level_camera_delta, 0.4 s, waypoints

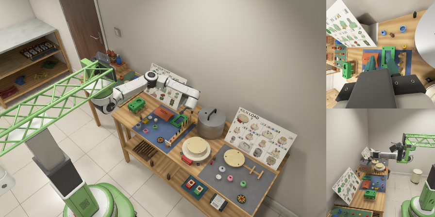R 142 1274 1299, -5 74 67, 80 43 -42, 33. Base. Camera 2305, -3 71 71, 100 4 0

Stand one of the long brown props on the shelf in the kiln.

R381545587479472495500 B500500500
